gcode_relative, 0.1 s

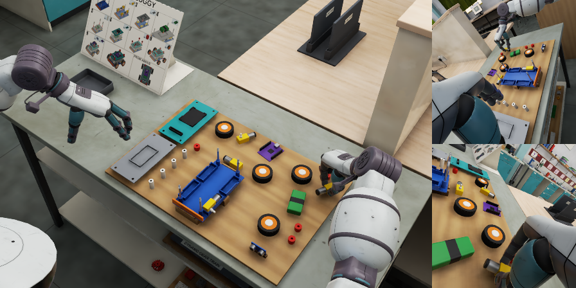R 995 -264 815, 3 6 -100, 56 82 6, 4, tips 22 41 153, 24 75 154, 9 55 79. L 638 261 984, 0 1 -100, -71 70 0, 119, tips 21 14 152, 30 -130 154, 6 -130 154. Base. Camera 111 -545 1905, 54 42 -72, 61 -79 0

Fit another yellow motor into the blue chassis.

T1 G91 G1 X0.0 Y-0.1 Z13.1 A0.0 B0.0 C0.0 S0.0
